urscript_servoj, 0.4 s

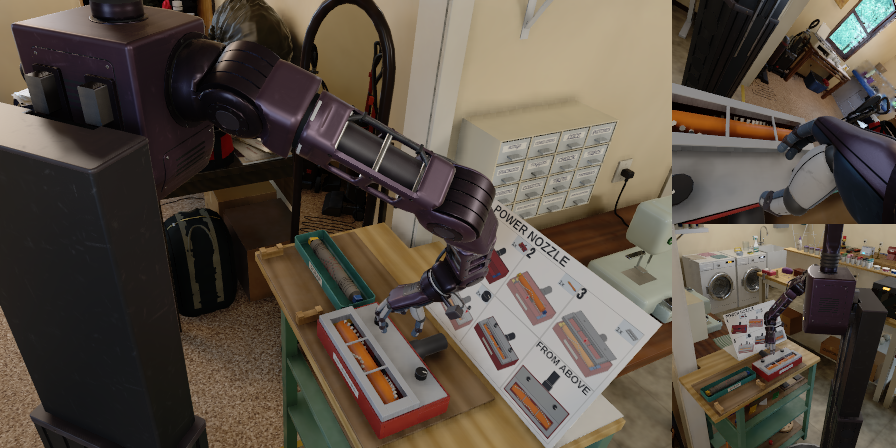R joints 26 67 -78 68 -47 53 47, 271 -367 106, 1 1 -100, -14 99 1, 46, tips 12 10 104, 20 69 105, 5 68 105, -8 34 56, -18 33 50. Torso joints 934. Base. Camera -481 -496 854, 78 29 -56, 37 -93 4
servoj([0.4513, 1.1656, -1.3600, 1.1870, -0.8213, 0.9281, 0.8284])
rq_move(109)
set_thumb([0.012, 0.010, 0.104])
set_index([0.020, 0.069, 0.105])
set_middle([0.005, 0.068, 0.105])
set_ring([-0.008, 0.034, 0.056])
set_little([-0.018, 0.033, 0.050])
set_torso([0.934])
set_base([0.000, 0.000, 0.0000])

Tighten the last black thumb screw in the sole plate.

servoj([0.6323, 1.0750, -1.5051, 1.1685, -1.3211, 1.2598, 0.4251])
rq_move(107)
set_little([-0.018, 0.033, 0.051])
set_base([0.000, 0.000, 0.0003])
